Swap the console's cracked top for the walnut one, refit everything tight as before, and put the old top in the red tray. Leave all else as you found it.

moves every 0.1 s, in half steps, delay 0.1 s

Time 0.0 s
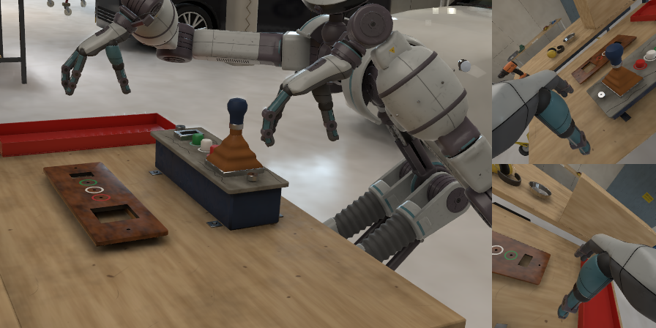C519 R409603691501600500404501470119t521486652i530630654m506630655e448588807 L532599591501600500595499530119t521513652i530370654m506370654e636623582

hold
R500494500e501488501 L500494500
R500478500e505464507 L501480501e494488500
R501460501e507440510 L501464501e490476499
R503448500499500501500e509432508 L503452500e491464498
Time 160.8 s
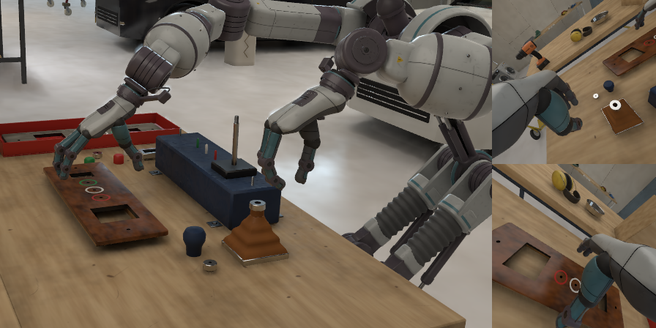C519 R426635619500600501411500453119t521472643i530644644m506645645e488557738 L524607548500600500588500547032t522468653i530416655m505416654e660571566

hold
hold
hold
R499502499
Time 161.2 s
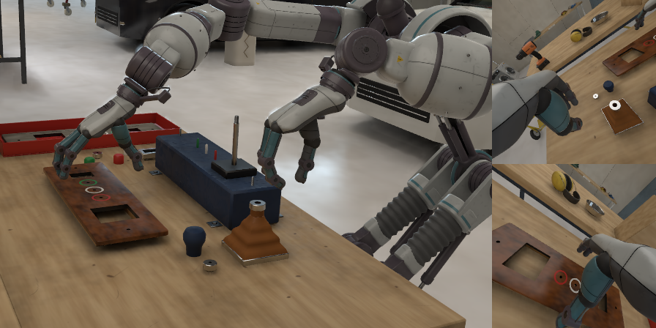C519 R425634620500600500411500454119t521472643i530644644m506645645e488557739 L524606548500600500588500547032t522468653i530416655m505416654e660571566

hold
hold
hold
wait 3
R499522501t500496497i500504497m500504497
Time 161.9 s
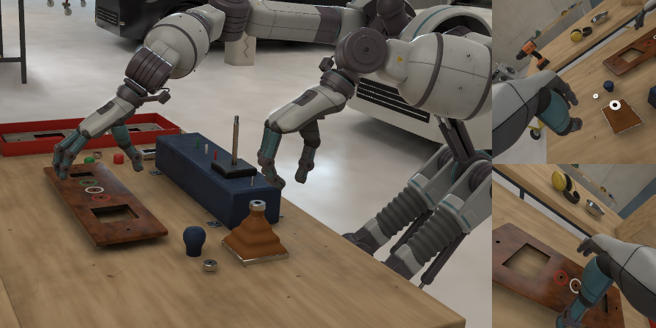C519 R425635619500600500411500454119t521472643i530644644m506645645e488557738 L524606548500600500588500547032t522468653i530416655m505416654e660571566

R499544501t500492495i500508494m500507494
R500556500t500491493i500509493m500509493
R500556500
R500548500
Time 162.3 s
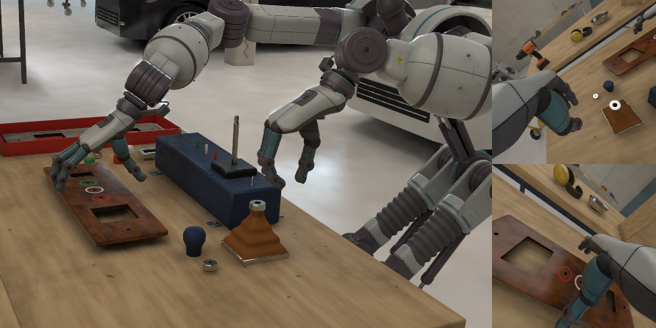C519 R425645619500600500411500454119t522463636i530653637m506654638e488563737 L524606548500600500588500547032t522468653i530416655m505416654e660571566

R500534500t500499498
R500518500
hold
hold
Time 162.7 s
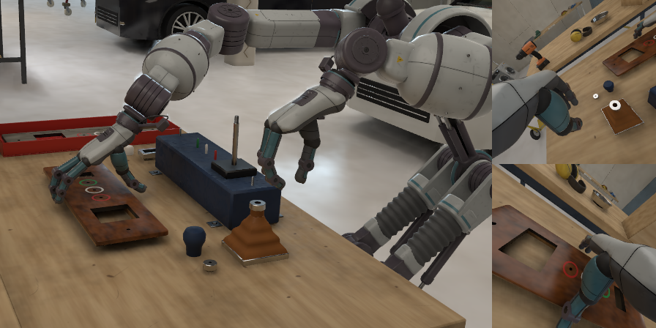C519 R425650620500600500411500454119t521462635i530654637m506655637e489566737 L524606548500600500588500547032t522468653i530416655m505416654e660571566

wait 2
Rt500501502i499497502m500498502
Rt500504506i499494505m500494505
Rt500505505
Rt500504503i500495504m500494504
Rt500503501i500495504m500495504
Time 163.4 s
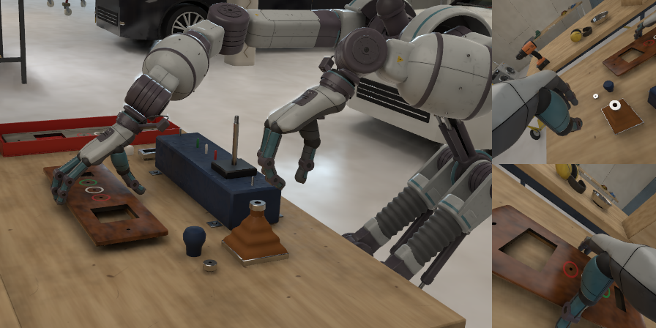C519 R425650619500600500411500454119t522466640i530648641m506649642e489566737 L524606548500600500588500547032t522468653i530416655m505416654e660571566

Rt500502501i500495504m500495504
Ri500500499m501500500
Rm500501499
Rt500501500i500502498
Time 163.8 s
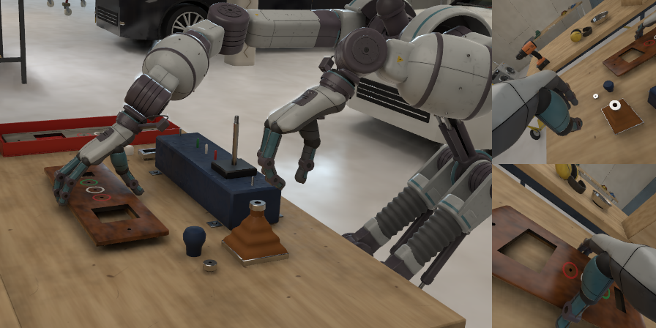C519 R425650619500600500411500454119t522469641i530645644m506645645e489566737 L524606548500600500588500547032t522468653i530416655m505416654e660571566

Rt500503502
Rt500504503i500501500
Rt500504503
Rt500503502
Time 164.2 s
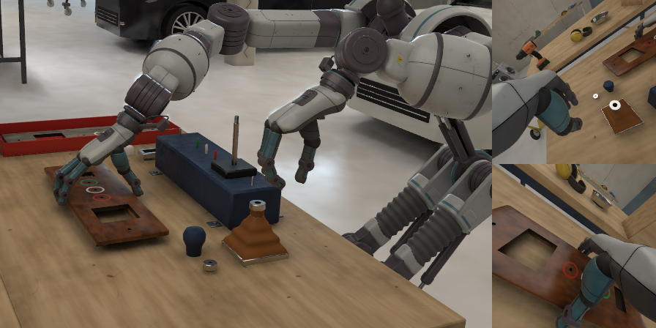C519 R425650619500600500411500454119t521472644i530648642m506646644e489566737 L524606548500600500588500547032t522468653i530416655m505416654e660571566

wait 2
Ri500499500
Rt500506501i500493503m500496501
Rt501520505i500484506m500491502
Rt502536508i500476508m500486503
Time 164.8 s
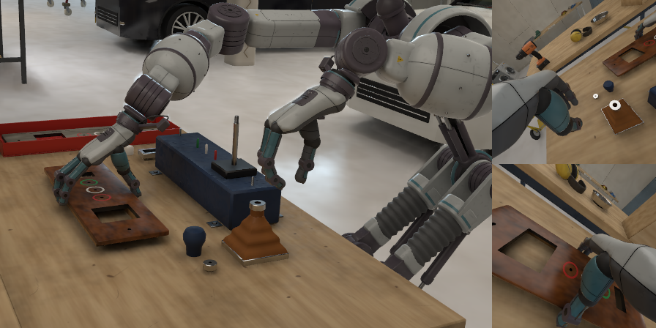C519 R425650619500600500411500454119t522477645i530644643m506644645e489566737 L524606548500600500588500547032t522468653i530416655m505416654e660571566

Rt502539508i499474507m500486503
Rt502539508i499474507m500485503
Ri499474508
Rt501538507
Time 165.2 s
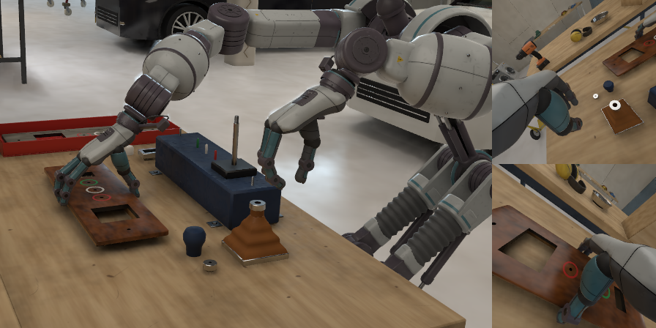C519 R425650619500600500411500454119t522479646i530643644m506644645e489566737 L524606548500600500588500547032t522468653i530416655m505416654e660571566

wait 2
R500496500
R500490500
R500480500
R500470500
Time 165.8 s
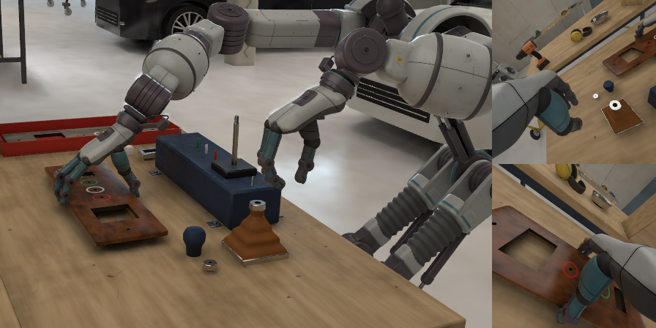C519 R425649619500600500411500454119t523479646i529643644m506643645e488565737 L524607548500600500588500547032t522468653i530416655m505416654e660571566

R500468500t499538507i500474507
R501470501
R500482503
R499492501
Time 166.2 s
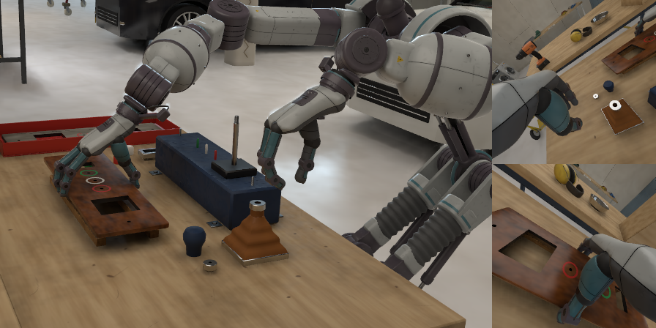C519 R425644619500600500411500454119t522479646i530643644m506643645e488562738 L524606548500600500588500547032t522468653i530416655m505416654e660571566

hold
hold
hold
hold
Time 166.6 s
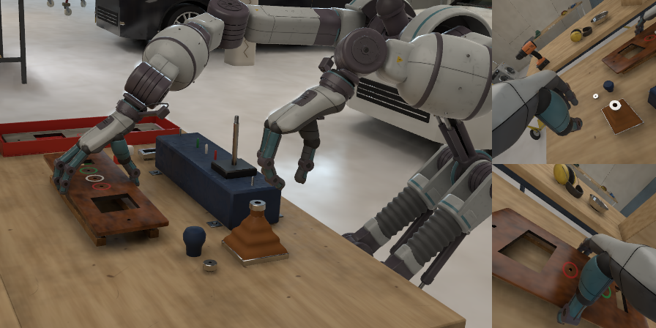C519 R425643620500600500411500454119t521479646i530643644m506643645e488562738 L524607548500600500588500547032t522468653i530416655m505416654e660571566

hold
R501496501
hold
hold
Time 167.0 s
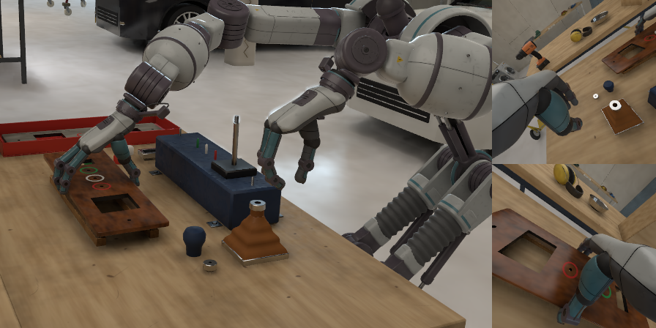C519 R425643620500600500411500454119t521479646i530643644m506643645e488562738 L524607548500600500588500547032t522468653i530416655m505416654e660571566

hold
R500478500
R501458501m501484504
R506434503
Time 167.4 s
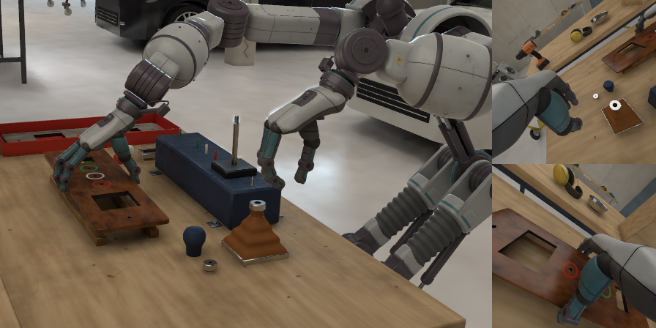C519 R425639620500600500411500454119t521479646i530643644m506644645e488559739 L524607548500600500588500547032t522468653i530416655m505416654e660571566

R512422505499500499500
R517406508e499438521
R526400513
R538398521
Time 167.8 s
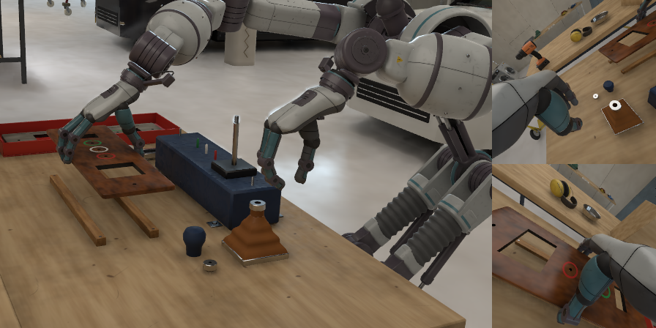C519 R429620621500600499411500454119t521479646i530643644m506643645e488547743 L524607548500600500588500547032t522468653i530416655m505416654e660571566

R548404525
R558414532499500499500
R568426535
R577438541t502538507i498475507m500484503
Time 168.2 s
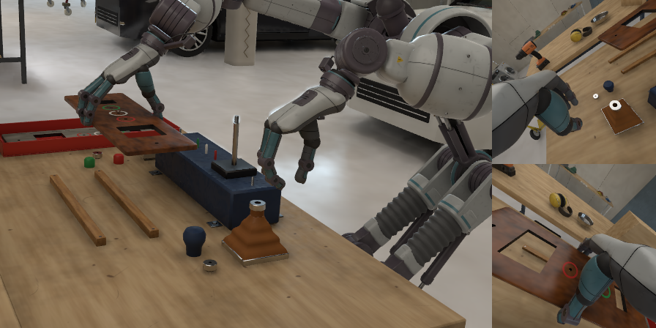C519 R441602628499600498411499454119t521479646i530643644m506644646e488533755 L524607548500600500588500547032t522468653i530416655m505416654e660571566

R585446543
R590458547500500497500e508448553
R592470547
R594480549
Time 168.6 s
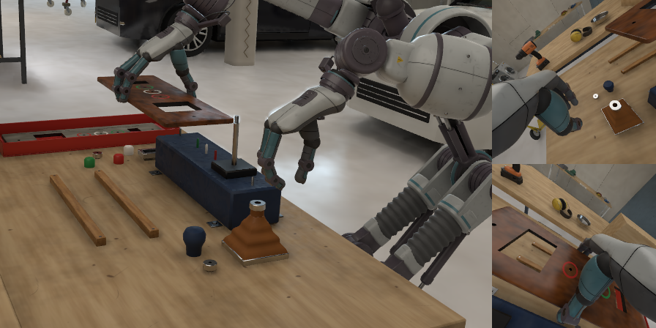C519 R460593638500600497411498454119t522479646i530643644m506643646e489522767 L524606548500600500588500547032t522468653i530416655m505416654e660572566

R594486549500500497500
R595496550
R592508547e507478537
R572540537e501496520
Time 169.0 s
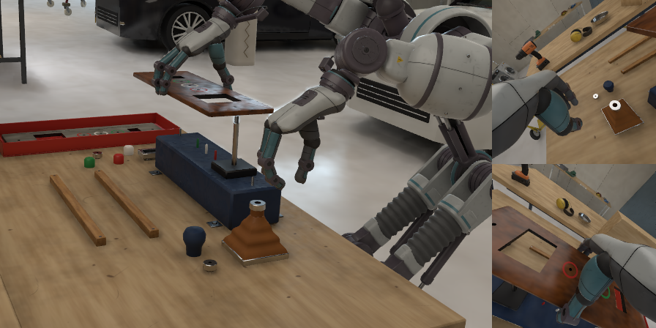C519 R480592649500600497411498454119t522479646i530643644m506643646e490517777 L524606548500600500588500547032t522468653i530416655m505416654e660572566

R548572525e490520505
R522594512e483538495
R504594501e481546488
R500582500500498497500e484544488
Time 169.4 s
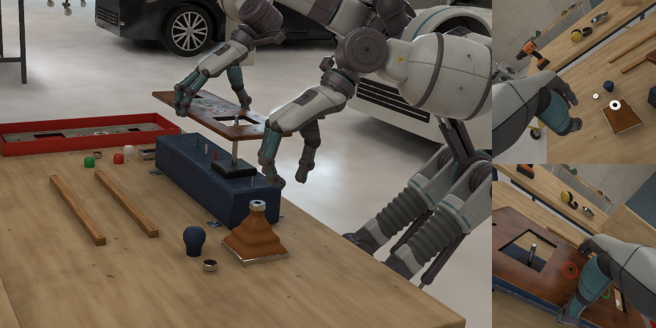C519 R487610652501600497411499454119t522479646i530643644m506643646e488524776 L524607548500600500588500547032t522468653i530416655m505416654e660572566

R503564500e488536489
R501548501500500500500t499538507i500475507e492526488
R501538501e494520492
R500518500
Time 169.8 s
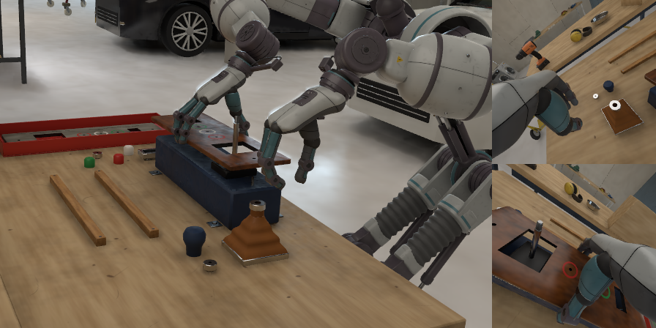C519 R487622652501600497411500454119t522479646i530643644m506643646e485530774 L524606548500600500588500547032t522468653i530416655m505416654e660571566

hold
hold
hold
R500500500500500503500
R500504500
